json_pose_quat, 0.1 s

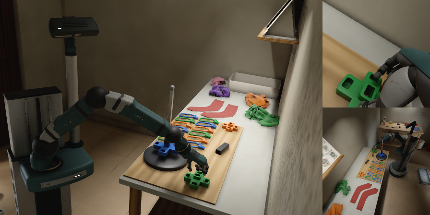R 459 570 920, -14 22 -96, 83 55 1, 34, tips 15 13 125, 15 80 126, 6 43 75. Base. Camera 1304 -290 1727, -74 55 -39, 57 82 7
{"arm": {"position": [0.459, 0.570, 0.920], "rotation": [0.116, -0.469, -0.873, -0.066], "gripper": 0.034, "thumb": [0.015, 0.013, 0.125], "index": [0.015, 0.080, 0.126], "middle": [0.006, 0.043, 0.075]}, "base": [0.000, 0.000, 0.000]}

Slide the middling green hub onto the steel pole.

{"arm": {"position": [0.462, 0.570, 0.918], "rotation": [0.120, -0.473, -0.870, -0.066], "index": [0.015, 0.081, 0.126], "middle": [0.006, 0.044, 0.074]}}
